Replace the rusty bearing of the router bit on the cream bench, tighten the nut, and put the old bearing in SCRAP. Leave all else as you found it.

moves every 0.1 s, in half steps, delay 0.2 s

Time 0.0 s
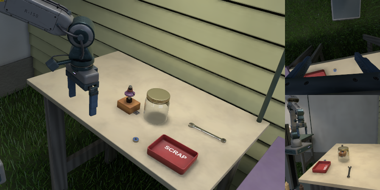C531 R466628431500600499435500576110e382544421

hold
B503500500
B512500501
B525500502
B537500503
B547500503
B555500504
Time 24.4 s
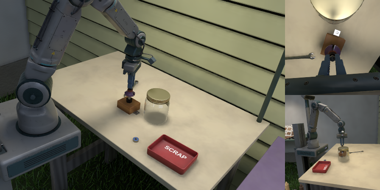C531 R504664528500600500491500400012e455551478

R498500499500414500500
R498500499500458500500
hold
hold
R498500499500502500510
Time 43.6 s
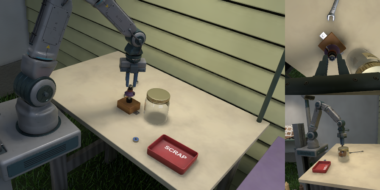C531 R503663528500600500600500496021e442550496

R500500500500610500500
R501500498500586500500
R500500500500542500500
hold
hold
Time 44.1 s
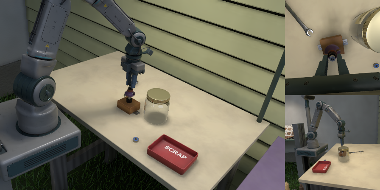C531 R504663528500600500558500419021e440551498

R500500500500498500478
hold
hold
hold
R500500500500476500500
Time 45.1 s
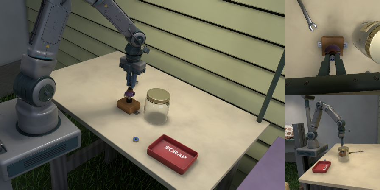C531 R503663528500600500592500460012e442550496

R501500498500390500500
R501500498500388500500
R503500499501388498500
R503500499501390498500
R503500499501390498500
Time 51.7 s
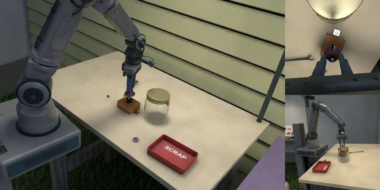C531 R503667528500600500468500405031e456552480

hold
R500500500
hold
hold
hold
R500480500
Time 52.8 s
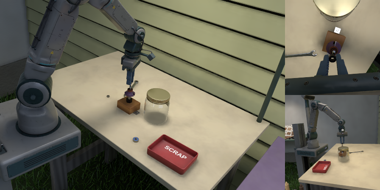C531 R500658532500600500468500405017e450549480

R437516585
R438530583
R442548574
R448566566
R461584552
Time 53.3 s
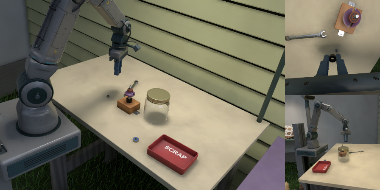C531 R484663554500600500468500405017e452553491

R472594540
R482596524
R490590511
R496566503
R500540500501500498514
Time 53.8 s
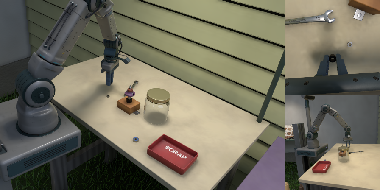C531 R477688564500600500468500405017e462564507

R500516500
hold
hold
R501500498
hold
R500500500
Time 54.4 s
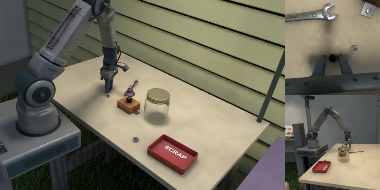C531 R476693564500600500468500405031e463566510

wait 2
R500476500500500500507
R501448498
R506420492
R511406486
R519404474
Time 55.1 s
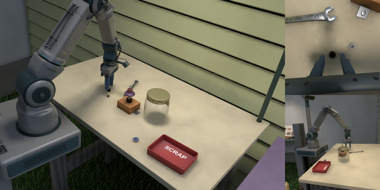C531 R477683564501600500468500405038e460561505

R528410460
R540424446
R549440435
R557458428
R561474421
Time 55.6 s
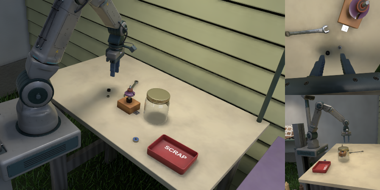C531 R486661551500600500468500405038e451551488

R564488418
R561500421
R548528439
R532554458
R516556481
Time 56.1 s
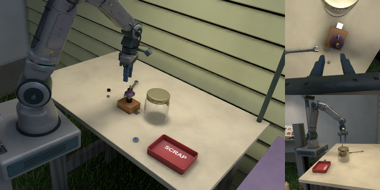C531 R501659531500600500468500405038e451550479

R505542494
R500522500
hold
hold
R498500499500500500462
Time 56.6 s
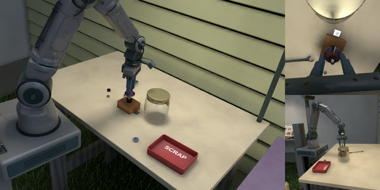C531 R504669528500600500468500405038e457552481

hold
hold
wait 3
R500486500
R500472500
R500462500
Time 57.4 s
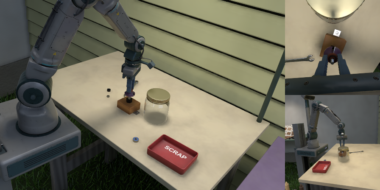C531 R503669528500600500468500405023e456552480

R500454500
R502454501
R502456496
R510460478500508500500
R525466459500514500500
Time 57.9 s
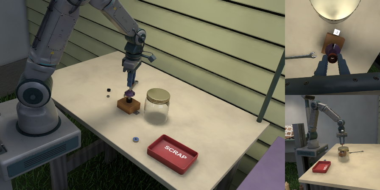C531 R504659528500600500468500405023e450549478

R538480432499518502500
R548492414499520502500
R553498408500520500500
R554500406500522500500
R552502407500522500500
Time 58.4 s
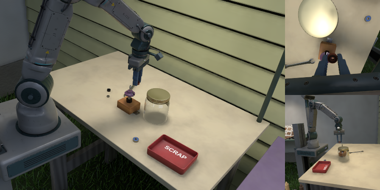C531 R513652512500600500454500411023e448548473

R553502408498522499500
R553502408498520499500
R552504407500520500500
R552510407500522500500
R551516409498522499500
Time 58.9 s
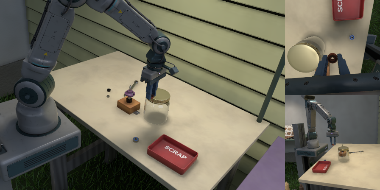C531 R527653486499600500437500422023e454550466

R552526412498522499500
R551534413501522498500
R546548418501522498500
R542562427498522499500
R531578444498520499500
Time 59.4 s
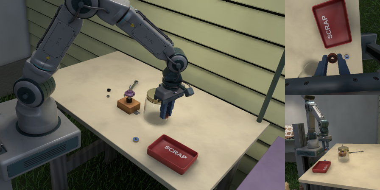C531 R541660462500600500422500437023e466557459

R523586462500518500500
R512574479500516500500
R504554491498512499500
R498528499
R499508502
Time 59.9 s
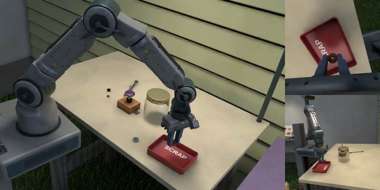C531 R547680450499600500413499451023e479567454

hold
hold
R500524500
R500546500
R500550500
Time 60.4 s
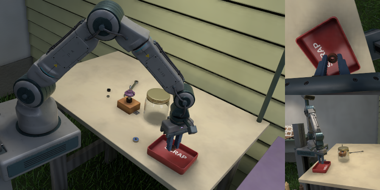C531 R547684450500600499412500452023e480568454

R500538500501500498515
R497520501
R500506500500500500500
hold
hold
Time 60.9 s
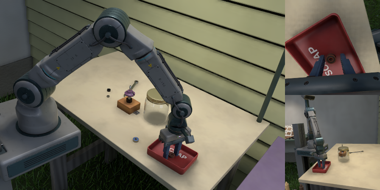C531 R547693450500600500412500452038e484572454

hold
hold
R500476500500500500506
R499450502500498500500
R496424503500490500500
R491410505500482500500
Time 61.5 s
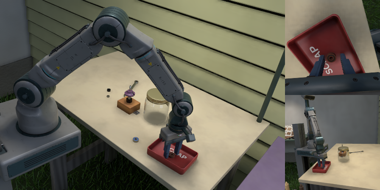C531 R547687450500600500412500452038e482569454

R482404509500478500500
R470406516500476500500
R454418527500476500500
R441434536502476501500
R426458542501476503500
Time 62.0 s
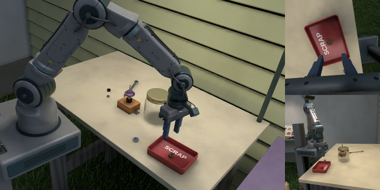C531 R540663454501600499424500435044e466557456

R417482547499476502500
R419514548500476500500
R428540543500478500500
R444566533500478500500
R460586523500476500500
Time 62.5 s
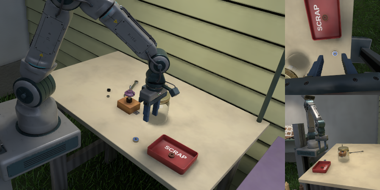C531 R520661466500600500440500420044e450549461

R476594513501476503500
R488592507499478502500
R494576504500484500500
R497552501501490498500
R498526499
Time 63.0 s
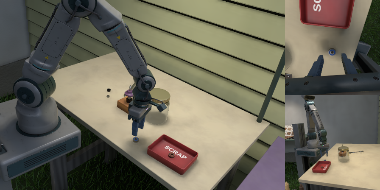C531 R514685470500600500458500409044e463555460

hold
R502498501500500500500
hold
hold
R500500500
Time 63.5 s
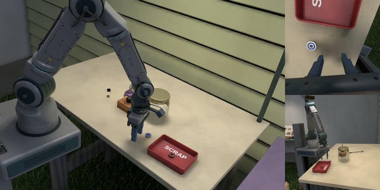C531 R513688470500600500460500408044e465556460

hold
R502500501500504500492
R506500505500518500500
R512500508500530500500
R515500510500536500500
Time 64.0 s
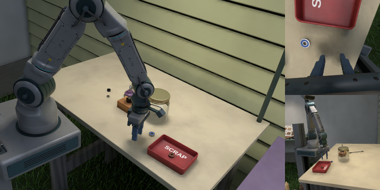C531 R514688470500600500454500411036e466556460

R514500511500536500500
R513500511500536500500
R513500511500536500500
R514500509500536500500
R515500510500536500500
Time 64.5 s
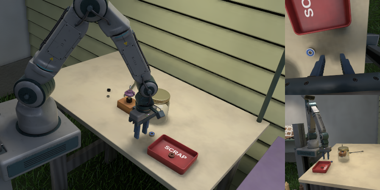C531 R518688473500600500427500432036e468557464

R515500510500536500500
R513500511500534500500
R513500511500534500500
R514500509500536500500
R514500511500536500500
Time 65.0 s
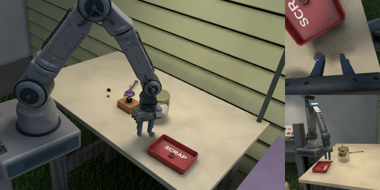C531 R522688476500600500409500460036e470558469

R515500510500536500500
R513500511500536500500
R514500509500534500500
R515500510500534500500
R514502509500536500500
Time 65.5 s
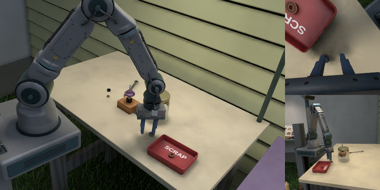C531 R526688479500600500400500493036e471560473

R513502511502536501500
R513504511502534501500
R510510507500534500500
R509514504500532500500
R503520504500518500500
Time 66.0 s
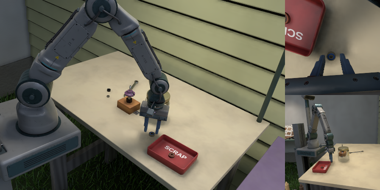C531 R529689481500600500403500526036e474562477

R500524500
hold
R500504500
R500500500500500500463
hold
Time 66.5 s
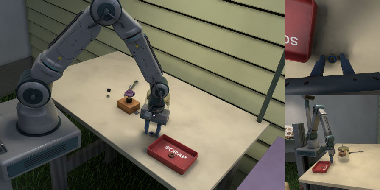C531 R530693481500600500406500534036e477564478

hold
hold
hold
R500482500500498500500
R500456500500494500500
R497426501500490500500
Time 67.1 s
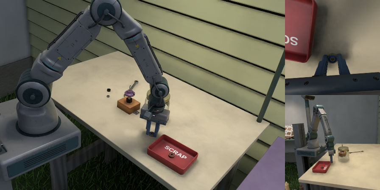C531 R530692482500600500406500533023e476563478

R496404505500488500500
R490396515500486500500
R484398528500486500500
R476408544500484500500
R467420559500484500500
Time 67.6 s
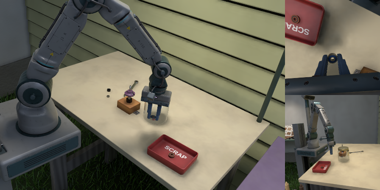C531 R528667485500600500403500523023e459553476

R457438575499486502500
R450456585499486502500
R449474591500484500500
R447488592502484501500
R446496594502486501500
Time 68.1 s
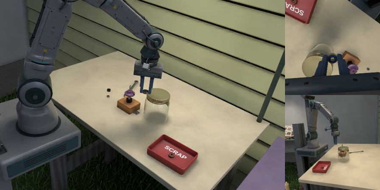C531 R516652505500600499400500508023e445548478

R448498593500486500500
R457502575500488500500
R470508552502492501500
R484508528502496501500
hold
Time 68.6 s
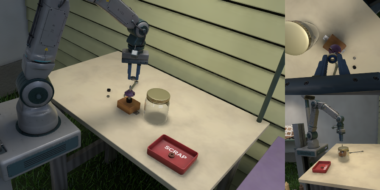C531 R504652527500600500400500496023e443547483

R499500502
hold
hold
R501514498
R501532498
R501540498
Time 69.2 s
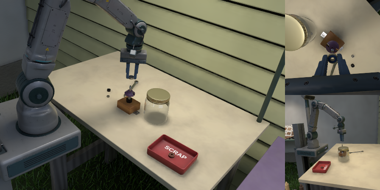C531 R503653528500600500400500496023e443548484

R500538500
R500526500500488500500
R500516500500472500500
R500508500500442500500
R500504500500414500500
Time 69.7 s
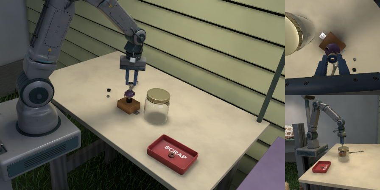C531 R503662528500600500401500489023e448550486

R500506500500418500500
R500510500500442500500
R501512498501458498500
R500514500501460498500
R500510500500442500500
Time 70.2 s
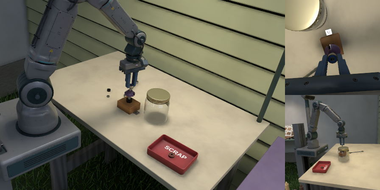C531 R503664528500600500426500433023e450550484

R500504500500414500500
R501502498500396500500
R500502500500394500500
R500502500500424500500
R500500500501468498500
